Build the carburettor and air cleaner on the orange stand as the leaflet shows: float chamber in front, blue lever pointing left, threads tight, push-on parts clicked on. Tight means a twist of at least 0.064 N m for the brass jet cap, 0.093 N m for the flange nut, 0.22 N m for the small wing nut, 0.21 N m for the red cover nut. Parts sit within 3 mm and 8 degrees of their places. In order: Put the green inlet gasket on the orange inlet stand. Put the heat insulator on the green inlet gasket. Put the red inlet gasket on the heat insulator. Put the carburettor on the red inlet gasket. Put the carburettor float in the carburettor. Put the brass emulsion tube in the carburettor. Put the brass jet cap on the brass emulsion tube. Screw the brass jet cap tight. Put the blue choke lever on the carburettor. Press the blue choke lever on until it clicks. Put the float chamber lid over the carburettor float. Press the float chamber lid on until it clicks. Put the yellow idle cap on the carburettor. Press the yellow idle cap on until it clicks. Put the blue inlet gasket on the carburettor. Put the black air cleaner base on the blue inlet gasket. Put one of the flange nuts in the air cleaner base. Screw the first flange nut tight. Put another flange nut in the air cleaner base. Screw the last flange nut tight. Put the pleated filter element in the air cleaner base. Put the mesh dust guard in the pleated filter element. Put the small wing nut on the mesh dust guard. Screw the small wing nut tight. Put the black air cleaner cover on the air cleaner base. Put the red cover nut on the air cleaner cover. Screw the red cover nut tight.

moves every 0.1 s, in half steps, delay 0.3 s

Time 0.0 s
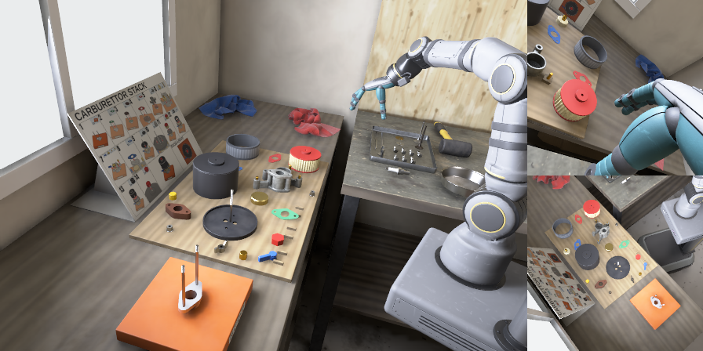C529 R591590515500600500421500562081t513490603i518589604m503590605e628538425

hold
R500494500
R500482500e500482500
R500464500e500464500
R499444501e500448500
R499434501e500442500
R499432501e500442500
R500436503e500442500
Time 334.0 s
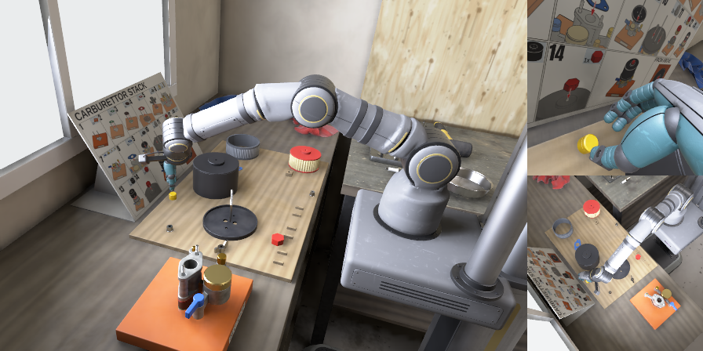C529 R455637472500600500478500597028t513519605i520560605m506560605e535560433

hold
hold
R503514501
R503528501
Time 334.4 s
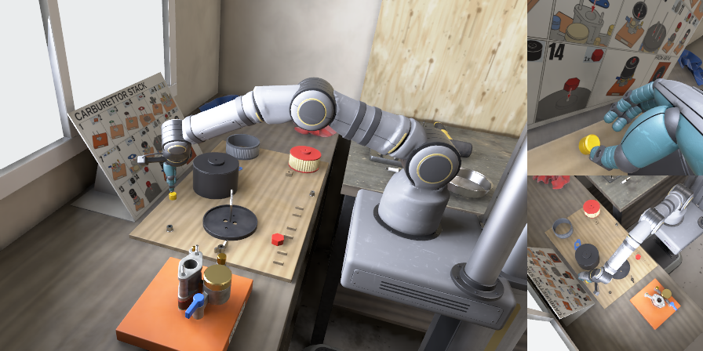C529 R455638472500600500479500598028t513519605i520560605m506560605e535561433

R503540501
R503540501
R501532502
R501522502
R501514502
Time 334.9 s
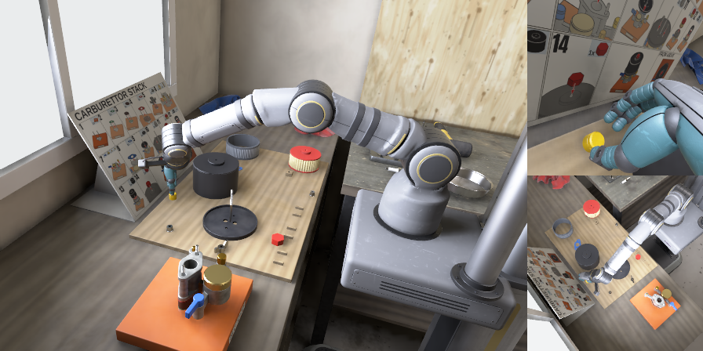C529 R455640472500600500479500598028t513519605i520560605m506560605e534563433

hold
hold
Rt500504500i500498500m500498500
Rt500506500i500496500m500496500
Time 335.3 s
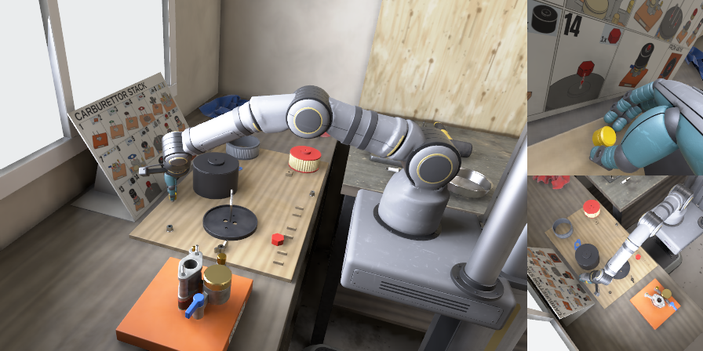C529 R456646472500600500479500598028t513519605i520560605m506560605e534565433

Rm500496500
Rt500505500i500496500m500496500
Rt500505500i500496500m500496500
Rt500505500i500496500m500496500
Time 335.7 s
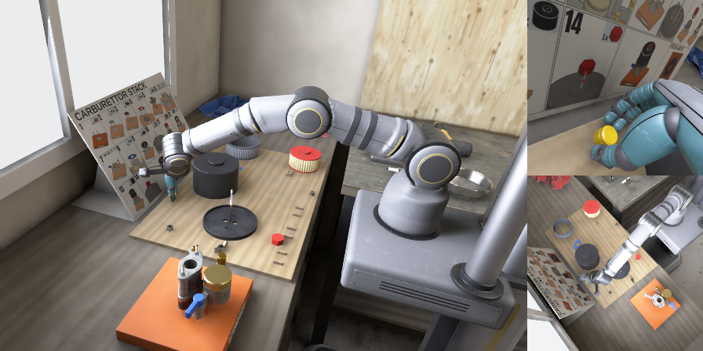C529 R456646472500600500479500598023t513522605i520558605m506558605e534566433

Rt500500499i500496500m499500500
Rt500504499i500499500m500499500
Rt500506498m500498499
hold
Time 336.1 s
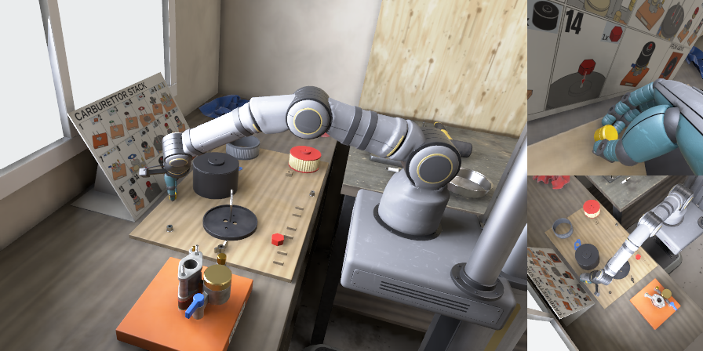C529 R456646472500600500479500598015t513526605i520554605m506554605e534566433

Ri499498499
hold
hold
R501482497500498500500
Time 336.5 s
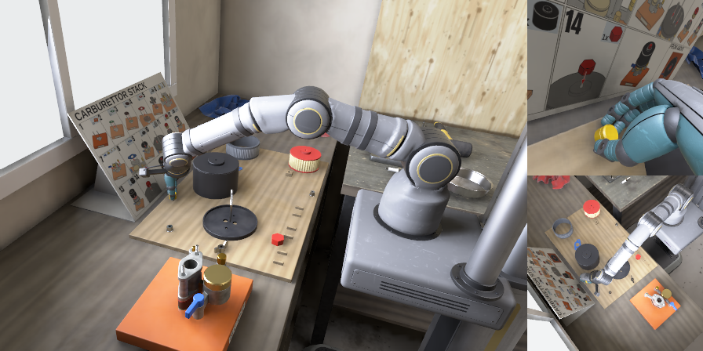C529 R456646472500600500479500598014t513527604i520554606m506554605e534566433

R503466492500494500500
R509452473500486500500
R517450450500476500500
R526450423500466500500
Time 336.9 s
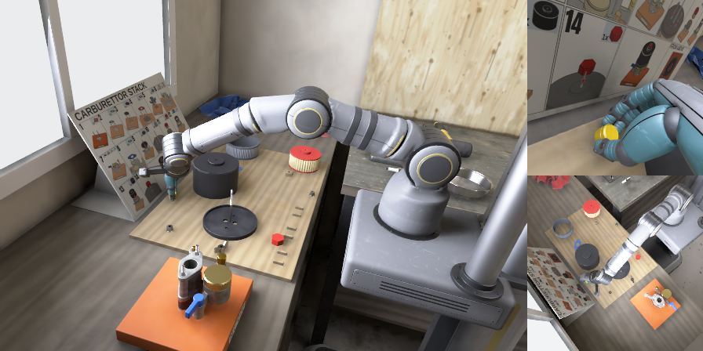C529 R456646472500600500479500598014t513528604i520554605m506554605e534565433

R534452401500460500500e544402464
R540454383500454500500
R544456376499452498500m500497499
R545458373499450498500
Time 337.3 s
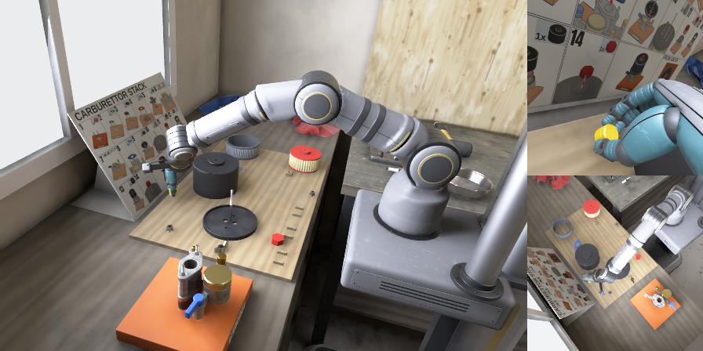C529 R457639466500600500469500595014t513528604i520554605m506554605e537555430

R544458371499450498500
R544460371500450500500
R544460371500448500500
R542460372499448498500
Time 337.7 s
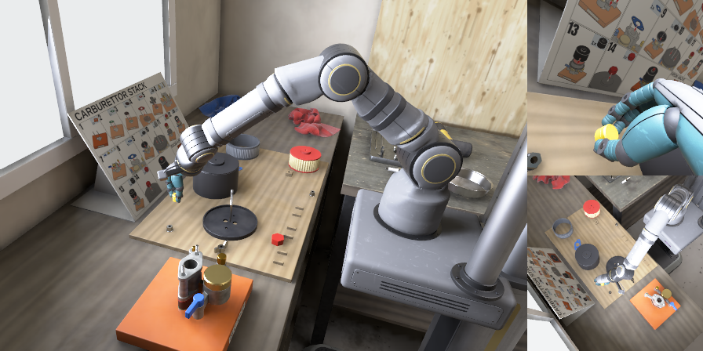C529 R463632447500600500447500585014t513528604i520554605m506554605e545541423

R542460372499450498500
R542460372499450498500
R542462372500450500500
R541468381498454501500
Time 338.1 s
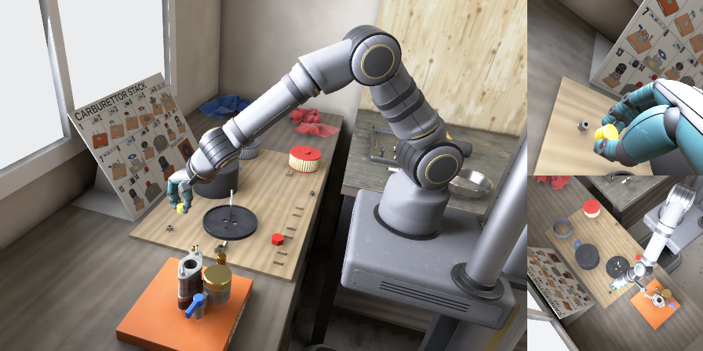C529 R470626427500600500425499567014t513527604i520554605m506554605e554531418

R538476393498458501500
R531490415499466498500
R521502438499474498500
R513506463499484498500
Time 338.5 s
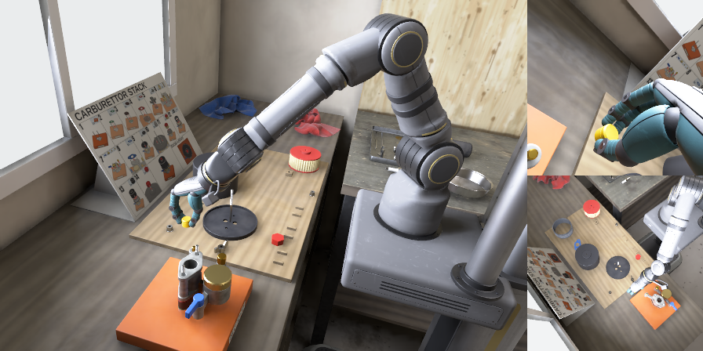C529 R477620407500600501411499545014t513527604i520554605m506554605e562526415

hold
R502502495
hold
hold
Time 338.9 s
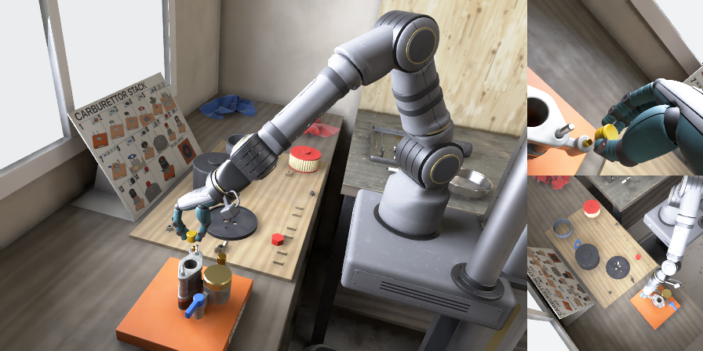C529 R480619396500600500405500531014t513527604i520554605m506554605e564525414

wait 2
R503500501
R504504500
R504506500501500502500
R503510501
R501510502
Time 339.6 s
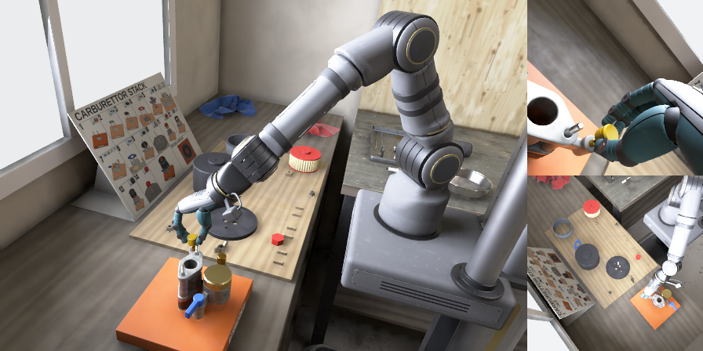C529 R481619394500600500404500529014t513527604i520554605m506554605e564525414

R501512502
R501512502
R501512502
R501512502
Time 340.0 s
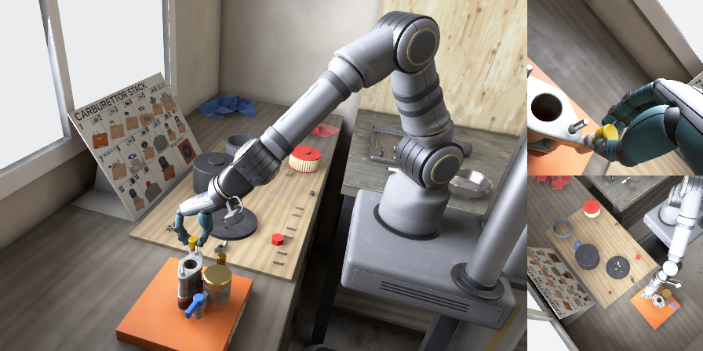C529 R481621394500600500404500528014t513527604i520554605m506554605e564525413

R501512502
hold
hold
hold
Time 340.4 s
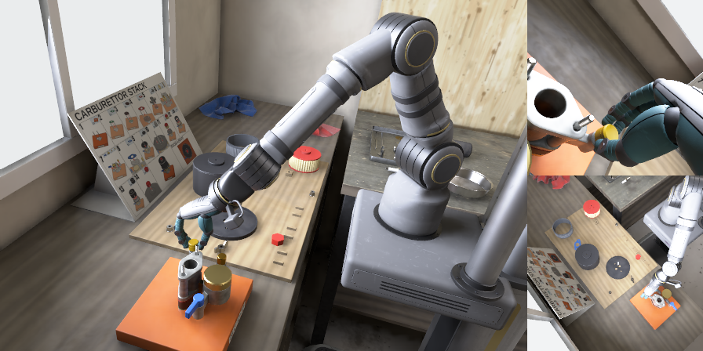C529 R482623394500600500404500528014t513527604i520554605m506554605e563526412

R499500503
hold
hold
hold
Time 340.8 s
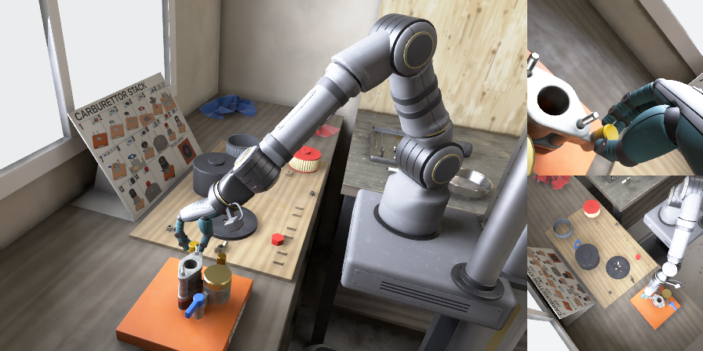C529 R482624394500600500404499529014t513527604i520554605m506554605e563526412

Rt501504499
Rt500501500i500499500m500499500
Rt500499500i500501500m500501500
Rt500499500i500502500m500502500
Rt500498500i500502500m500502500
